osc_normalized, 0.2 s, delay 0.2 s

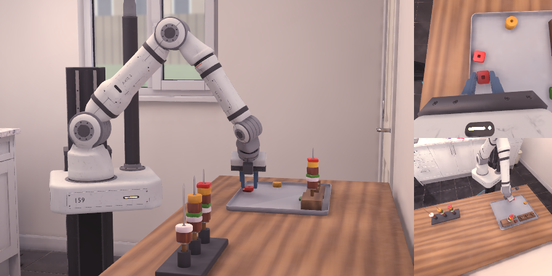R 147 506 41, -46 18 -87, 38 93 -1, 30. Base. Camera 1973 -102 432, -96 25 -12, 25 97 0

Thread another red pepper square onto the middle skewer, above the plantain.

[0.203, -0.150, 0.142, 0.002, -0.003, -0.157, 0.48, 0.000, 0.000, 0.000]
